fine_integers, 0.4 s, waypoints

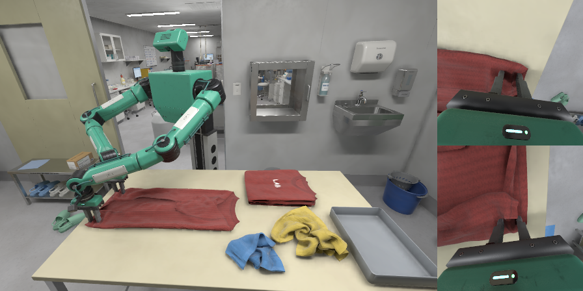R 524 -93 21, -1 1 -100, 48 -88 -1, 28. L 705 -6 22, 0 0 -100, 47 -88 -1, 28. Base. Camera 963 849 679, -76 -50 -42, -54 84 -4
52389,-9345,2071,-30380,-7697,68,2819,70510,-607,2161,-30424,-7613,19,2755,0,0,0

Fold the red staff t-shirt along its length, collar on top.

52874,-10148,2460,-30374,-7698,75,5419,70935,-1539,2581,-30438,-7598,-42,5357,0,-13,-2
